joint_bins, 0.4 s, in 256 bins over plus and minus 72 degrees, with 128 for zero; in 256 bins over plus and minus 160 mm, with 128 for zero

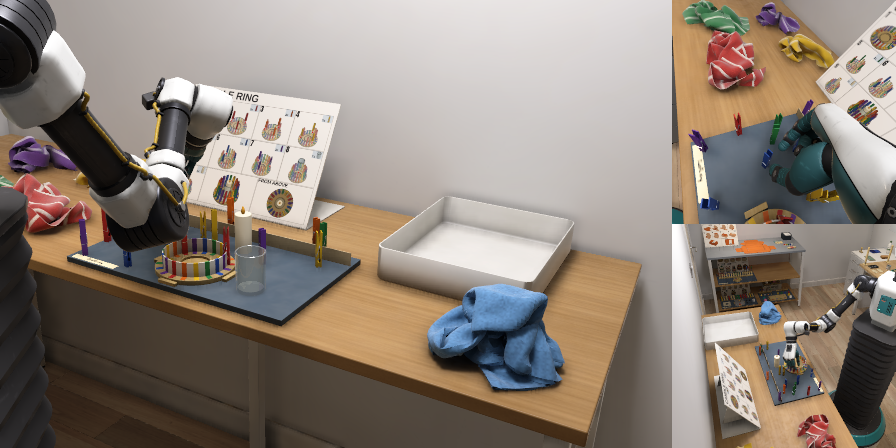R joints 24 20 95 48 -87 0, 528 -243 141, -15 37 -92, 96 28 -4, 10, tips 15 29 124, 15 64 126, 6 44 74, -10 40 66, -22 39 60. Torso joints 461. Base. Camera -816 -521 586, 93 -5 -36, -4 -100 3

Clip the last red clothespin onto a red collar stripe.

126 96 128 77 135 152 25 128 128 128 128 128 128 128 128 128 128 128 128 128 128 128 128 128 128 128
